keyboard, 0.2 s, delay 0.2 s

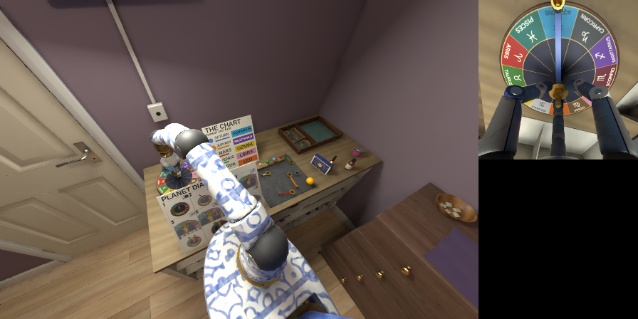R -354 723 527, -1 100 -1, 97 1 26, 22, tips 0 -19 146, 17 10 146, -17 10 146. Base. Camera 808, 0 76 65, 100 0 0

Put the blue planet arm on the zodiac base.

> f12 x15
